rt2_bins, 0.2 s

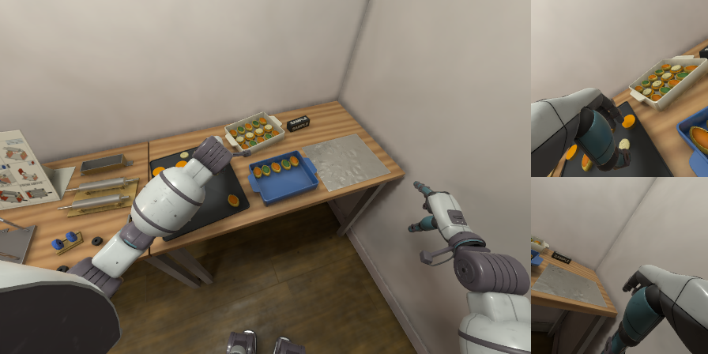R 516 -413 936, 56 -1 -83, 83 -2 56, 86, tips 21 -14 152, 22 130 153, 9 54 93. L 628 272 901, 15 9 -99, -85 -50 -17, 54, tips 21 -21 153, 34 -95 155, 9 -95 154. Base. Head 9 53. Camera 129 11 1518, 59 9 -80, 15 -99 0

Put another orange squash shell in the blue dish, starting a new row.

0 128 128 128 128 128 128 71 128 128 128 128 128 128 128 128 128 114 164 127 123 136 128 139 128 128 128 128 128 128 128 128 128 128 128 128 128 128
